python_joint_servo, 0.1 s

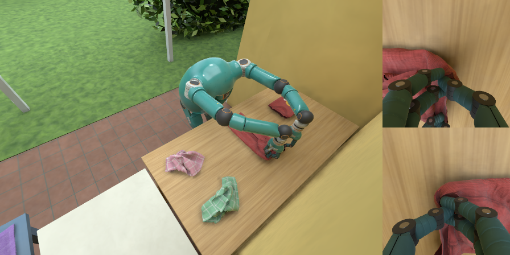R joints 125 39 -87 54 -75 85 42, 660 -77 845, 1 6 -100, -100 1 -1, 0, tips 0 2 140, 12 0 143, -12 -1 142. L joints 122 32 -72 44 -85 91 39, 669 37 864, 1 -13 -99, 100 -2 1, 0, tips 0 -3 143, 12 -10 147, -12 2 144. Torso joints 336. Base. Camera 822 -808 1763, -51 40 -76, 60 80 2
right.servo_j([2.188, 0.682, -1.512, 0.947, -1.314, 1.484, 0.740])
right.gripper.move(0.000)
right.move_thumb(0.000, 0.002, 0.140)
right.move_index(0.012, 0.000, 0.143)
right.move_middle(-0.012, -0.001, 0.142)
left.servo_j([2.135, 0.553, -1.249, 0.773, -1.478, 1.591, 0.677])
left.gripper.move(0.000)
left.move_thumb(0.000, -0.003, 0.143)
left.move_index(0.012, -0.010, 0.147)
left.move_middle(-0.012, 0.002, 0.144)
torso.move(0.336)
base.move(0.000, 0.000, 0.000)

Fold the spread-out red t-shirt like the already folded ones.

right.servo_j([2.199, 0.715, -1.493, 0.984, -1.295, 1.491, 0.752])
right.move_thumb(0.000, 0.019, 0.128)
right.move_index(0.012, -0.015, 0.134)
right.move_middle(-0.012, -0.015, 0.134)
left.servo_j([2.140, 0.573, -1.245, 0.811, -1.472, 1.600, 0.700])
left.move_thumb(0.000, -0.028, 0.124)
left.move_index(0.012, 0.015, 0.133)
left.move_middle(-0.012, 0.020, 0.132)
